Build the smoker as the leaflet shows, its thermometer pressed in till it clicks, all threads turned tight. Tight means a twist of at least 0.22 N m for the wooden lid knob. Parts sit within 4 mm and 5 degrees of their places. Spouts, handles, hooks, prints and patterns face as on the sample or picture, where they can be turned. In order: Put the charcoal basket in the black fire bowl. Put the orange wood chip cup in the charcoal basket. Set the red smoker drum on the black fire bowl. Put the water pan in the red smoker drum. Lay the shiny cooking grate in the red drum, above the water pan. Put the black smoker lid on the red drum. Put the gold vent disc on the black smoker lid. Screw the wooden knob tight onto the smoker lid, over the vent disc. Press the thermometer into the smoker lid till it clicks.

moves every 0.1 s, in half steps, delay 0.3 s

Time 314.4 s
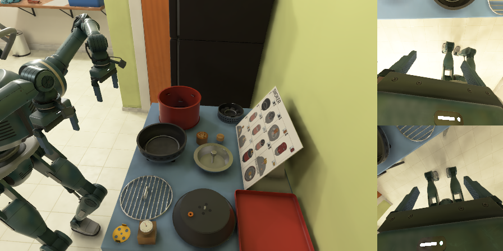C538 R402630391500600500469500405110e369587323 L416634469501600500468500405110e381583536

hold
B501501500
B504505501
B508510502
B513515503
B516520504
B520524505
B522528505
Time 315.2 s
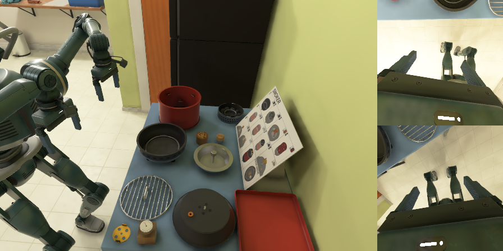C538 R404630392500600500469500405110e372587325 L418633471501600500469500405110e383583538

B525531506
B527533507
B528535507
B529536507
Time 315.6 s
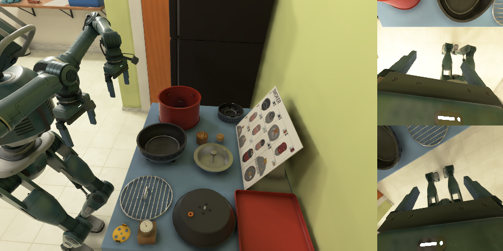C538 R414630399500600500470500404110e384587333 L427633478501600500470500405110e393583546

B530537507
B530536507
B528535507
B527533506
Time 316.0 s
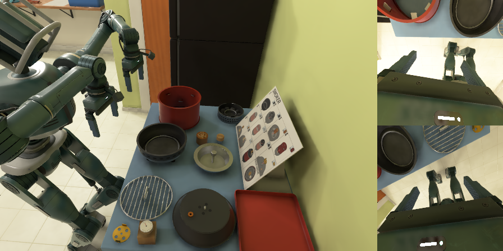C538 R433630413500600500473500404110e403587345 L444634492501600500472500404110e407583558

B525531506
B523528506
B520525505
B517521504
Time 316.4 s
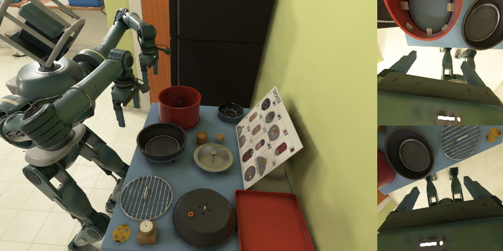C538 R450630427500600500475500403110e421587357 L459634506501600500474500403110e421583571

B513516503
B509511502
B505506501
hold
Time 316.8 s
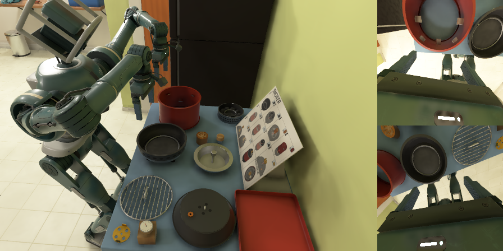C538 R462631436500600500476500403110e435587367 L470634516501600500476500403110e431583580

hold
hold
hold
L504498505498498501500
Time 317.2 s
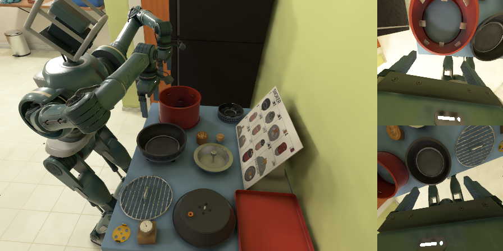C538 R465631439500600500477500403110e438587369 L474634519501600500476500403110e434583583

L509496507496494500500
L513494510493488499500e489508509
L517494515490484498500e485510511
L521492519488482498500e485518515
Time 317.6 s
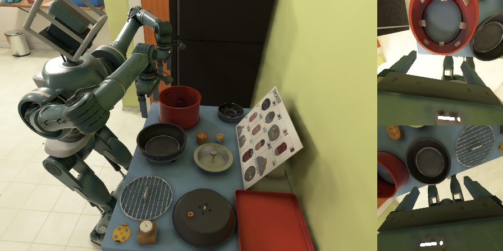C538 R465630439500600500477500403110e438587369 L473633519500600500476500403110e433583583

L525492524487480499500e484522518
L528492530484476498500e482526519
L531492533482474499500e483532520
L533494536480474500500e485538521
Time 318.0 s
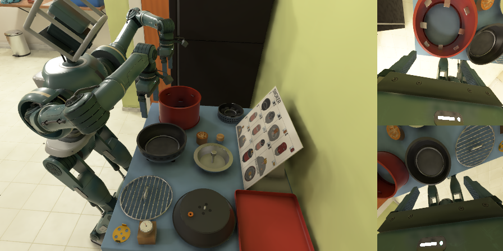C538 R465630439500600500477500403110e438587369 L477632522502600492487493401110e431586585

L535498537477472501500e487542521
L538502538475470502500e489548520
L540508539476470504500e494554518
L542514539474470506500e497552514
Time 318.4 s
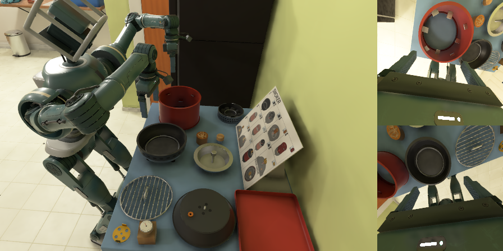C538 R465630439500600500477500403110e438587369 L484630529505598479506479402110e427593590

L543518536473472507500
L545524529473474507500e514560507
L548532521474476511500e519556503
L551536513475478513500e528554499
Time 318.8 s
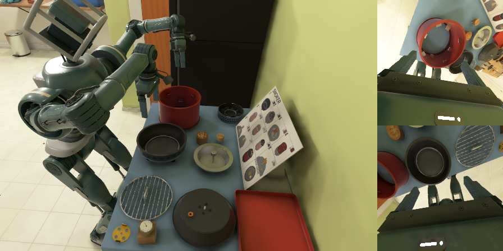C538 R465631439500600500477500403110e438587369 L493632538509592461529461413110e425605594

L552540504478482514500e534556492
L554542495479484513500e545556488
L556542483482486514500e549546482
L556538474487488514500e552528478
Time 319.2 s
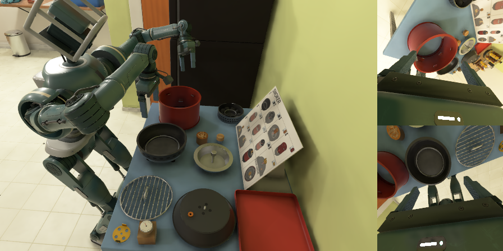C538 R465631439500600500477500403110e438587369 L503638543511583445547447429110e430617595

L558534467491492515500e556516472
L555530462495494515500e564506467
L554526458501494513500e559502464
L554518458505494511500e562490461
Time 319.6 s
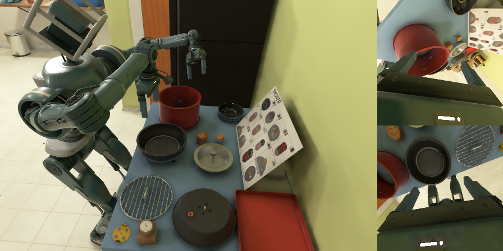C538 R465631439500600500477500403110e438587369 L515647540508575435560444443110e440627591

L549514458511496511500e560478457
L541510459515496511500e554472458
L531510461520496511500e548470458
Re500498500 L525506468526496511500e544466455
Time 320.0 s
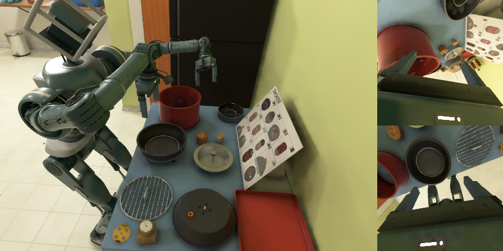C538 R465630439500600500477500403110e438587369 L528653531503575434568450446110e454628582

L523500473530496509500e541458452
L520494481531494507500e532454458
L520486490532492504500e528452458
L518482497531492502500e520454461
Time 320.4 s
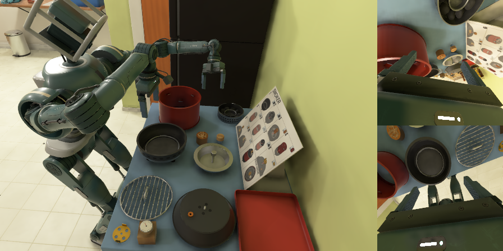C538 R465630439500600500477500403110e438587369 L535655523497584446573465442110e466621573

L517480504530492500500e517456463
L516476506528492499500e510458468
L513476510527492497500e509462470
L511480511525492498500e505464472
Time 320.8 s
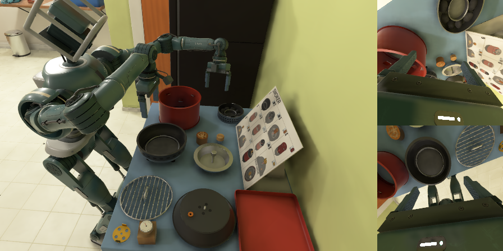C538 R465631439500600500477500403110e438587369 L540652520496594467578482440110e472611563

L507482512521494498500e504474479
L505486511519496499500e501478482
L504488509514496498500e504480483
L503490507510498498500
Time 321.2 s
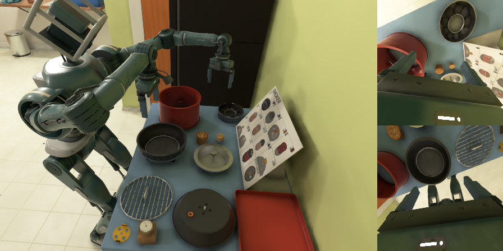C538 R465630439500600500477500403110e438587369 L543647522499599487581494442110e474602556

L502496504506498500500
L501498502
hold
hold
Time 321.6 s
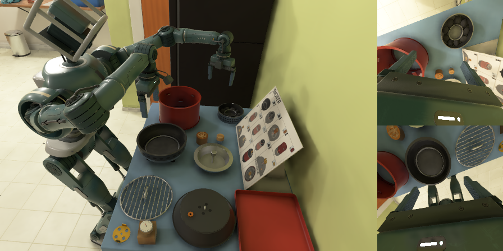C538 R465631439500600500477500403110e438587369 L544644524500600498583499444110e475598553

R502498499500500500460 L500498500500500500460
R507490495500500500460 L502484506500500500460
R513482486500500500460 L505470513500500500460
R533496469500500500460 L514470533500500500460
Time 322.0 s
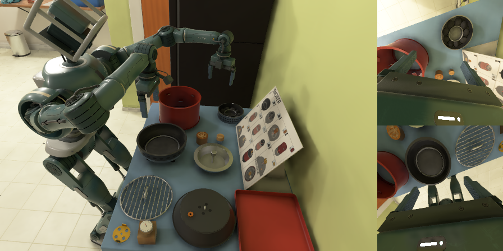C538 R465630439500600500477500403110e438587369 L544644524500600500583500445110e475598552

R552516452500500500460 L521486550502500499460
R561536444500500500460 L519536544500500500460
R563546443500500500467 L512582528500500500460
R563552443 L506604515500500500460
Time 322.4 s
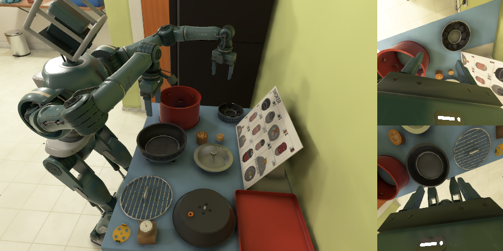C538 R470629434500600500477500403078e438588368 L546639530500600500583500445075e475597551

R563552443 L503606507
R561554444e504530490 L501606502
R560556447e503526492 L500602500
R559556445 L498592501
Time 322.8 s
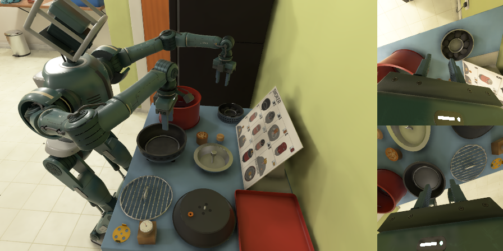C538 R484639422499600501477500403042e438596363 L548656535500600500583500445039e476603554

R559556445 L498576501e503526501
R559554445 L500550500e503514497
R560554447 L500528500
R555550451 L500514500
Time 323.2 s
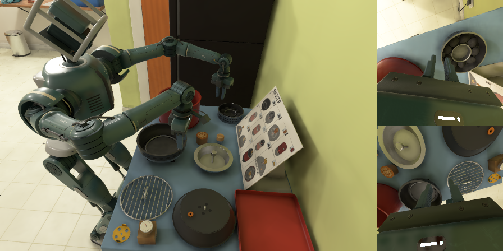C538 R498652410499600501477501403040e440602362 L548678535500600500583500445022e477612556

R547544456
R534532468 L500500500
R523520482499500498500
R511508491
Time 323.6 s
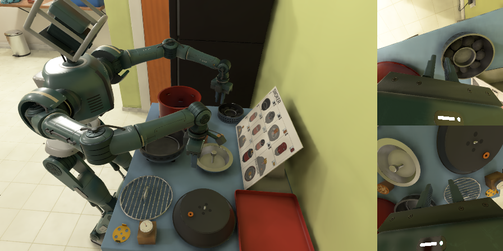C538 R510663398499600501477501403040e443609364 L548684535500600500583500445022e477615555

hold
R500500500
hold
hold
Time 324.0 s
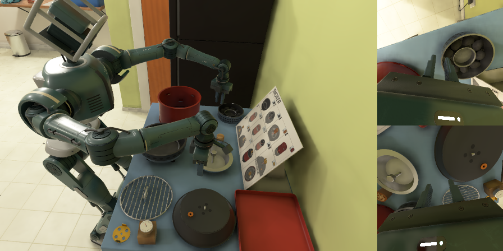C538 R515667395500600501477500403040e445612366 L548684535500600500583500445022e477615555

hold
hold
R501500502
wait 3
L506510498502502499500
L509522496
L506532498
